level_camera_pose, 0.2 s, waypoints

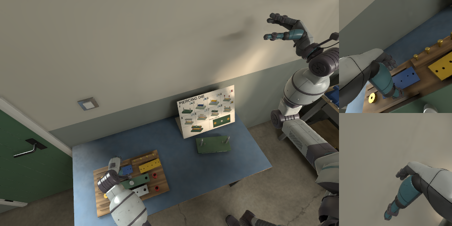R 414 415 701, -91 0 41, 41 -6 91, 119, tips 21 -14 152, 30 130 154, 6 130 155. L -348 1114 311, -1 100 3, 33 3 -94, 79, tips 22 -8 154, 34 -108 155, 9 -108 155. Base. Camera 1156, -2 83 55, 100 3 0
R604604425409500541541494591119t500500500i500500500m500500500 L413779328499600503533503406079t500500500i500500500m500500500 B500500500

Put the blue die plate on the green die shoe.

R603604425 L413781328499600503533503406080
